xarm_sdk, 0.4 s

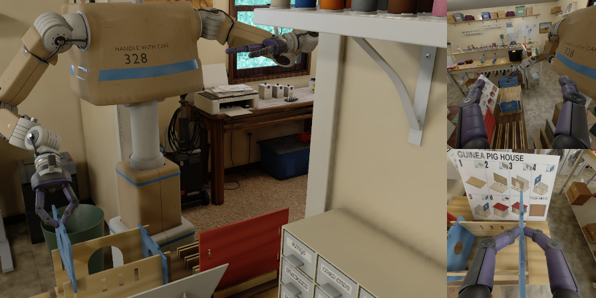R 410 -439 263, 79 -15 -59, -17 -99 2, 0, tips 0 -7 145, 0 8 146. L 376 133 601, -22 -97 -13, -97 23 -5, 126, tips 0 75 146, 0 -74 147. Base. Camera 1352 -676 777, -74 57 -35, 61 79 0
right.set_servo_cartesian([409.7, -438.9, 263.5, 178.0, -53.7, -8.0])
right.set_gripper_position(0)
right.move_thumb(0.0, -7.5, 145.0)
right.move_index(0.0, 8.2, 146.1)
left.set_servo_cartesian([376.2, 132.8, 601.3, -159.2, -82.1, -123.7])
left.set_gripper_position(850)
left.move_thumb(0.0, 74.6, 146.0)
left.move_index(0.0, -74.1, 146.5)
base.move(0.0, 0.0, 0.0)

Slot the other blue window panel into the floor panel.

right.set_servo_cartesian([409.5, -439.0, 230.9, 177.9, -53.8, -8.0])
right.move_thumb(0.0, 17.3, 130.1)
right.move_index(0.0, -28.8, 121.1)
left.set_servo_cartesian([376.1, 132.6, 601.4, -158.8, -82.1, -124.2])
base.move(-0.1, 0.0, 0.0)
